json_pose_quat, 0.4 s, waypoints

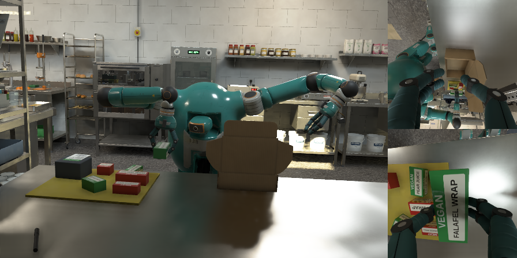R 394 -164 152, 0 -11 -99, 0 99 -11, 50, tips 0 -34 145, 12 33 147, -12 33 147. L 328 469 247, -1 -62 -79, 100 0 -1, 30, tips 0 24 146, 12 -23 147, -12 -23 147. Base. Camera 1957 77 530, -98 -7 -18, -7 100 3
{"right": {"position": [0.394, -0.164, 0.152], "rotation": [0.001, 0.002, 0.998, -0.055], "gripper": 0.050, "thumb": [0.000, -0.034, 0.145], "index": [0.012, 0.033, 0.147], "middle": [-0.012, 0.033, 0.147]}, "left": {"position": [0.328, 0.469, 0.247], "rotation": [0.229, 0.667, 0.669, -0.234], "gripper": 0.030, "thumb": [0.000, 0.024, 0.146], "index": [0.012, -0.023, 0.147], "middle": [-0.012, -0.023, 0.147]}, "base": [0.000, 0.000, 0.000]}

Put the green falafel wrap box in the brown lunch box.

{"right": {"position": [0.339, -0.024, 0.153], "rotation": [0.000, -0.003, 0.998, -0.055], "gripper": 0.035, "thumb": [0.000, -0.024, 0.143], "index": [0.012, 0.024, 0.145], "middle": [-0.012, 0.024, 0.145]}, "left": {"rotation": [0.230, 0.667, 0.669, -0.234], "thumb": [0.000, 0.025, 0.145]}}
